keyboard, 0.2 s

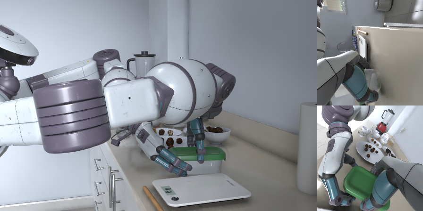R 116 288 1019, -1 100 1, -9 -1 100, 91, tips 21 3 154, 30 115 155, 6 115 154. L 65 329 1016, 81 57 15, -14 -5 99, 71, tips 22 -13 153, 30 -103 154, 6 -105 154. Camera 354, 0 14 99, 100 0 0

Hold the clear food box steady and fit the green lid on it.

R> f7 x15 L> s1 x15
